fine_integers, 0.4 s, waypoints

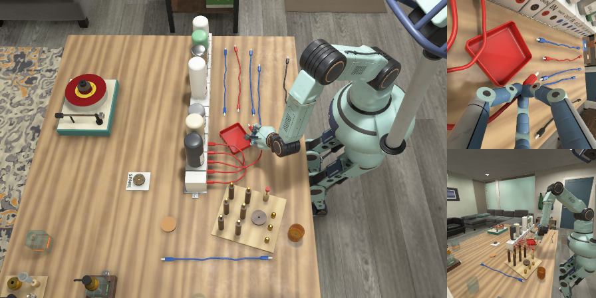R 394 94 85, 38 -62 -69, -56 -75 36, 0, tips 0 -6 145, 3 4 143, -8 8 146. Base. Camera 505 965 1469, 1 -50 -87, -100 -1 0
39420,9388,8501,23962,-6094,7587,0,0,-596,14457,300,440,14276,-798,760,14573,0,0,0

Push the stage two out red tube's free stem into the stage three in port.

44481,8736,8524,25459,127,9990,0,0,612,13795,-225,-108,13864,806,-451,13289,12,2,-1
